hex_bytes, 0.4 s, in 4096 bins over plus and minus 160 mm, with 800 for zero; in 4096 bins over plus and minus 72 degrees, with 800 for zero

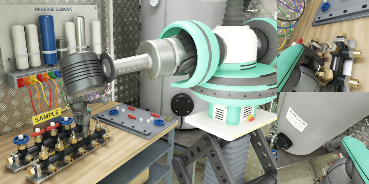R 449 111 1272, 0 100 -1, -13 1 99, 96, tips 15 -12 123, 21 106 124, 4 106 125, -13 107 122, -28 104 102. L -213 510 976, 0 100 -1, 7 -1 -100, 29, tips 15 -16 124, 15 -77 125, 6 -43 74, -10 -40 66, -22 -39 59. Base. Camera 597, 0 32 95, 100 -1 0

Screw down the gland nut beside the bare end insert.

80080080080080080000080080080080080080080080080080080080080080080080A80C7FD80480052BB27800800800800800800800800800800800800800800800800800800
